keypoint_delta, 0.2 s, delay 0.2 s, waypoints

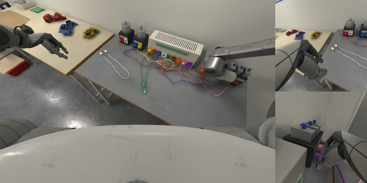R 603 534 377, 42 88 24, 83 -26 -49, 0, tips 18 39 122, 19 63 123, 7 48 68, -11 47 60. L -390 340 410, 33 94 9, 26 0 -97, 11, tips 15 -31 135, 17 -70 136, 7 -47 81, -11 -43 72. Base. Head 0 62. Camera 1390, 0 88 47, 100 0 0

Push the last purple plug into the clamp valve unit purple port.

R504499506503500498495502503t505531484i506472481m500500500r500500500 L501500500501500496499500505t499500500i499500500m500500499r500500500 B500500500 E496498
